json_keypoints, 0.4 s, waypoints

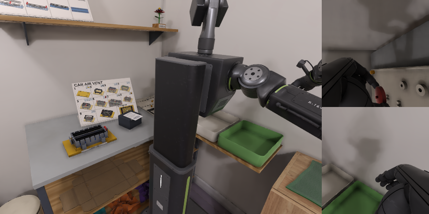R 325 -267 359, -11 51 -85, 98 18 -2, 81, tips 13 -10 103, 18 89 104, 3 90 105, -11 90 102, -24 88 86. L 465 636 65, -47 43 -77, -68 -74 0, 17, tips 13 -18 105, 13 -58 105, 5 -37 54, -8 -35 49, -18 -35 44. Base. Camera -563 -405 578, 62 67 -40, 74 -67 4
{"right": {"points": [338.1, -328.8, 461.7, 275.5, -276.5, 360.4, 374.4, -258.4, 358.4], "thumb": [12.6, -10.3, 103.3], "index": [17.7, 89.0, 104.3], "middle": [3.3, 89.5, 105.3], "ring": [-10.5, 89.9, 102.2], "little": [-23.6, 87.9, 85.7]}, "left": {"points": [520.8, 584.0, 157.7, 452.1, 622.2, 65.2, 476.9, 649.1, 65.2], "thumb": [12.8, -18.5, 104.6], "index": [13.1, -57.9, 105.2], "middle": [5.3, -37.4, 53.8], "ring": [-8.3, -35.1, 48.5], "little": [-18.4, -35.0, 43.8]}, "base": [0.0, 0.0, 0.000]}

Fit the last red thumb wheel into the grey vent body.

{"right": {"points": [337.7, -329.4, 461.7, 275.1, -277.1, 360.3, 374.0, -259.0, 358.5], "thumb": [12.5, -10.3, 103.3], "index": [17.8, 89.0, 104.3], "ring": [-10.6, 89.9, 102.2], "little": [-23.7, 87.8, 85.8]}, "left": {"points": [361.6, 571.7, 237.3, 330.3, 585.5, 121.8, 347.7, 597.4, 120.4], "thumb": [13.6, -26.6, 103.3], "index": [14.0, -50.5, 103.5], "middle": [5.4, -37.4, 53.8], "ring": [-8.4, -34.5, 49.3], "little": [-18.1, -35.1, 43.7]}}
